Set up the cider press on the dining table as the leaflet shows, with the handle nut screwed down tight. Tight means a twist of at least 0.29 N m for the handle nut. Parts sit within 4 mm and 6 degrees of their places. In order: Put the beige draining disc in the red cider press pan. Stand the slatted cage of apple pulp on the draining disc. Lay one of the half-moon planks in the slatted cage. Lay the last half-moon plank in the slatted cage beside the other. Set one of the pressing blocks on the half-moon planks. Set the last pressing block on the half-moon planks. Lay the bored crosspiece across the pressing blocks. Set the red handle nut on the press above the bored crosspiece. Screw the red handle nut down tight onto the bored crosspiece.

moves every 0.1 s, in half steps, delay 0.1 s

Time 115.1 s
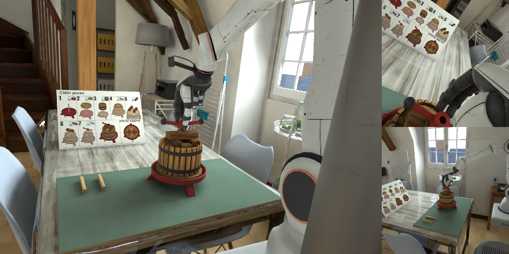C515 R498552469496600503470496595031t521539677i534591678m509591678r485561579l469559572e551455347

Rt500494500i500507500m500508500r500499502l500499502
Rt500493500i500509500m500508500r501495505l501496504
Rt500496500m500506500r500497508l500499506
Rr500499505l501499504
Rr500500503l500501505
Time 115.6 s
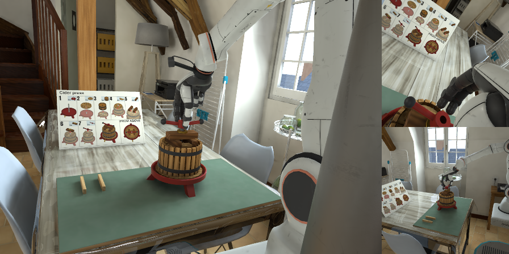C515 R498552469496600503470496595046t521533677i534600678m509600678r486557586l469557578e551455347

Rr500500503
R501494498l501500502
R501484498r500500503l501500502
R501474498r500500503
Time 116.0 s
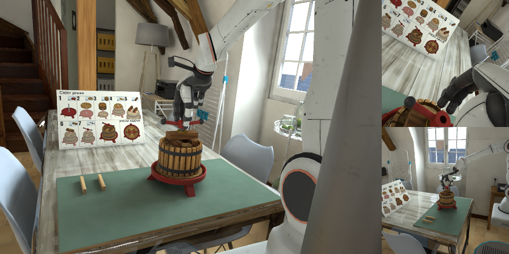C515 R498552469496600503470496595046t521533677i534600678m509600678r486557590l469557582e552455347

R503462499r500500503l500499502
R503462499r500500502
R501474498l501499501
Rr500500501
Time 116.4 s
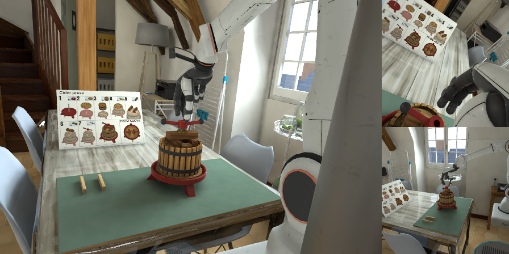C515 R498545469496600503470496595046t521533677i534600678m509600678r486557593l469556584e552454345

R501500498
hold
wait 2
Rt511505500i500510501m500503501
Rt547525494i501532500m500522503r500496511l500499504
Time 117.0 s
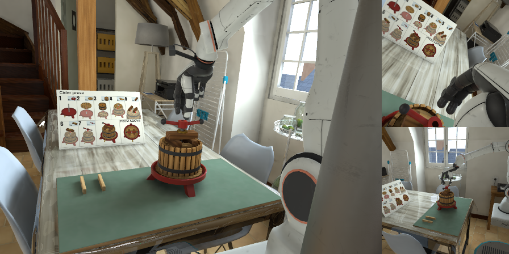C515 R498545469496600503470496595046t522533677i534601678m509600678r486557594l470556584e552454345

Rt569554475i503574483m499560502r496522558l498502527
Rt558576452i503577469m498598477r489590573l487541560
Rt515582439i501555467m497578471r490636533l474604541
Rt483560455i500525480m498540475r495610487l476606504
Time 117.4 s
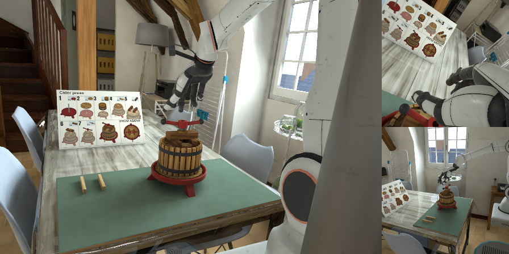C515 R497545469496600503470496595063t601602639i537684656m508689669r478617671l464580639e552454345

Rt492524478i500511490m499512490l485562478
Rt495504497i501501499m500499501l496515489
Rt497491511i502488511m500449526r501480513l498497502
Rt485483522i503470523m500375511r505408521l506456521
